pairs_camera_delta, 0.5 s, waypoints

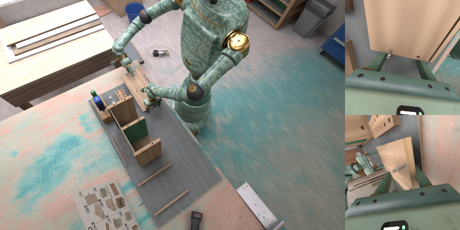R -298 -293 1377, 41 87 29, -38 -13 92, 61. L -133 -50 1315, -4 46 89, 83 -48 29, 80. Base. Camera 1183, 4 -45 -89

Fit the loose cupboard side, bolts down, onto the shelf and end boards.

R: position x=+26 y=+9 z=-63 rotation rx=-5.5 ry=+3.2 rz=-2.3 grip=-1 | L: position x=-2 y=-3 z=+1 rotation rx=+0.4 ry=-0.2 rz=+0.1 | base forward=+0 left=+0 turn_left=+0.0
